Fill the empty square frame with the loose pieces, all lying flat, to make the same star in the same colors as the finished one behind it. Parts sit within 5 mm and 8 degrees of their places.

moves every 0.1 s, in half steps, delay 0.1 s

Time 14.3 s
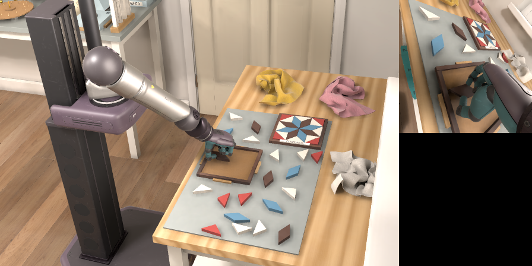C535 R498778608499600502591500542015t517526607i517567608m506544567r490541559l478541553e426661557

Rt500499500i500501500
Rt500496501i500504500
Rt499495500i499505500
hold
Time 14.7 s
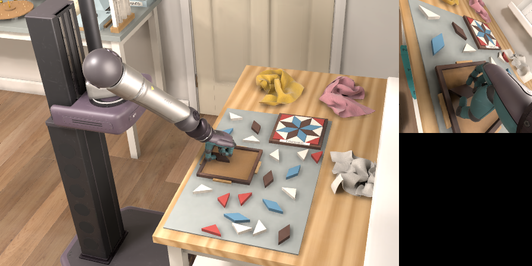C535 R498778608499600502591500542020t517522607i517571608m506544567r490541559l478541553e426662557

Rt500499499m500500504r500499503l500500502
Ri500501499m500500506r500499505l500500503
Rm500500506
Rr500499503
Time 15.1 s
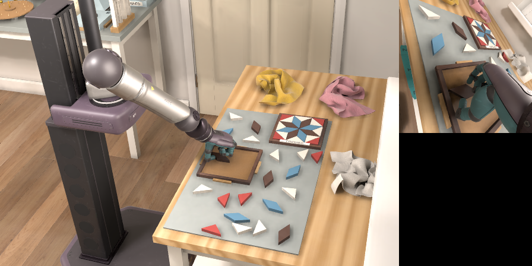C535 R498778608499600502591500542022t517521606i517573608m506544572r490540563l478541556e426662557

Rm500500502r500500502l500500502
Rr500500502
hold
Rl501499501
hold
R498492501499500498500
R498476501496500498500l500499501
R499466491496498498500
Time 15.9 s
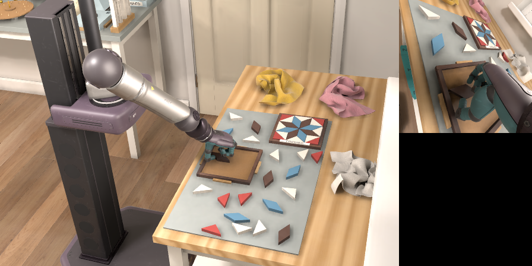C535 R498778608499600502591500542022t517521606i517573607m506544574r490540566l479540559e426661557

R501466470497494500500
R506472442497490500500
R512474413499488498500e540418570
R513478393500486500500e541438562
